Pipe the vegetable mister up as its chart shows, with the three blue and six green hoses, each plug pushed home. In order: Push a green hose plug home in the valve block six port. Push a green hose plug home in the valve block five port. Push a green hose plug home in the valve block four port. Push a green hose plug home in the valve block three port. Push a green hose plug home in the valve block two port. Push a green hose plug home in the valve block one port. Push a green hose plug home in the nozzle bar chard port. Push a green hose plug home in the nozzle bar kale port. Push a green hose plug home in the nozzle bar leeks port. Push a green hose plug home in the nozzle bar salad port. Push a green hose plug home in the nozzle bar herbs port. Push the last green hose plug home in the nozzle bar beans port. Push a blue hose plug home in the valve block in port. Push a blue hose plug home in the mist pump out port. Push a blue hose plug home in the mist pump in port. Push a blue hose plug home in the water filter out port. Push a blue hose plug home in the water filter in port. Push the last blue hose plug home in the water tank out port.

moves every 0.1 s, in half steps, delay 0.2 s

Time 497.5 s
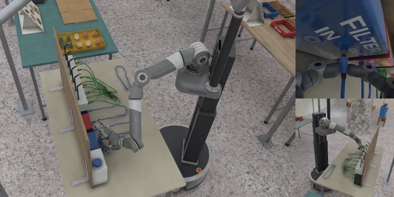C547 R453901521417543537480417552008t500482657i530618662m500513659r470618663e514808572

Ri500492505r500492505
R500500500i500492505r500492505
R496498498i500492505r500492505
R492498496i500492505r500492505
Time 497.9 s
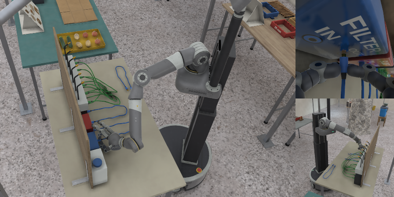C547 R453901521418543537480417552007t500482657i530608669m500513659r470608670e514808572

R488498494i500492504r500494503
R485498494
R482498493
R480496493i500498501r500498500
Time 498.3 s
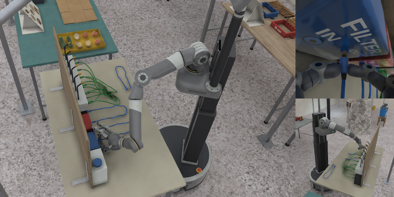C547 R453901521418543537480417552007t500482657i530599675m500513659r470599675e514808571

R478496491
R480496493
R481496492
hold
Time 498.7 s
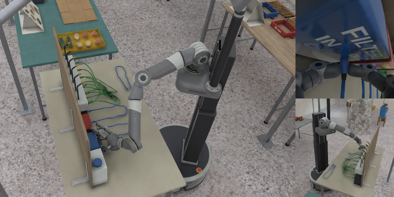C547 R451901520418543537480417552007t500482656i530595676m500513659r470595676e515808571

hold
R493496498
R503496500
R504496502500500500500
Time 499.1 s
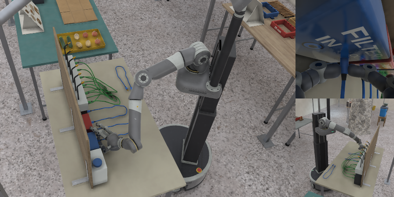C547 R452901520417543536480417552007t500482656i530595676m500513659r470595676e515808571

hold
hold
Rt500514492m500478486
Rt500505498m500491496
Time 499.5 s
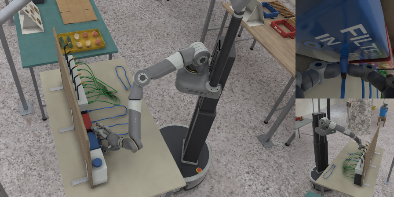C547 R452901520417543536480417552007t500482657i530595676m500513659r470595676e514808571

Rt500499500m500500501
R500498500t500498500m500501500
Rt500497499m500503499
Rt500497499m500503499
Rt500493500i500514492m500509500r500514493
